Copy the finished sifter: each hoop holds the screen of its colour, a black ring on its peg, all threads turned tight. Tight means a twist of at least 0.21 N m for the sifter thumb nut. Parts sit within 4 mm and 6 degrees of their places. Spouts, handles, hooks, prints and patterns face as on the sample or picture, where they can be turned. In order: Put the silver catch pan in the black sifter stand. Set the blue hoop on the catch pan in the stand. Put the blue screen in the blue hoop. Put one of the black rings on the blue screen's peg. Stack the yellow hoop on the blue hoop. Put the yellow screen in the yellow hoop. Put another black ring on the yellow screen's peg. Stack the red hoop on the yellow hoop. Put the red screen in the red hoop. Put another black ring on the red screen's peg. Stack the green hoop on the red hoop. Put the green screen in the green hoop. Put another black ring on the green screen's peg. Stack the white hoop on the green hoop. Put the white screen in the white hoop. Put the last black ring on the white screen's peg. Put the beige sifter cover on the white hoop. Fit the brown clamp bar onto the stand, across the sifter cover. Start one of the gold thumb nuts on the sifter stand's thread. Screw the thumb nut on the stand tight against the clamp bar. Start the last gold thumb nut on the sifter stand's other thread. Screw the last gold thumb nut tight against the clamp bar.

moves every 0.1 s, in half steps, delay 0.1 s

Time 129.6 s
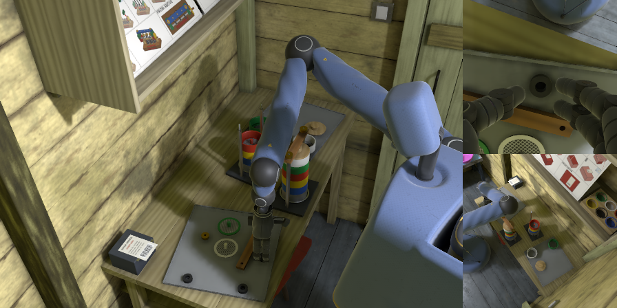C540 R508843525500600500482500402035t500471676i515528678m485528678e547706611

R500518498
R502520498
R502520498
R499516496
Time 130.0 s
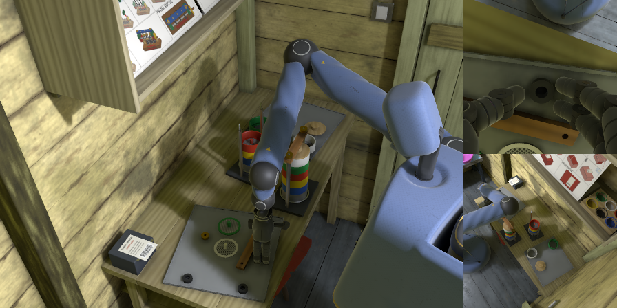C540 R509848526500600500483500402035t500471676i515528678m485528678e545709611

R499512496t500504500i500495499m500496500
R500506498i500494499
R500504500i500495500m500496500
Rt500504500i500496500m500496500
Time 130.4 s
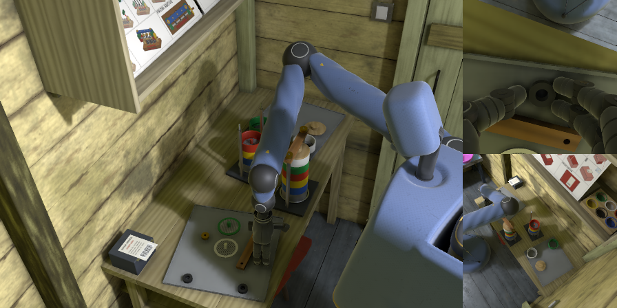C540 R508850526500600500483500402030t500472676i515524678m485525678e545711611

R499504496t500504500i500496500m500496500
Ri500495500m500496500
Rt500502500i500495500m500496500
Rt500501500i500499500m500499500
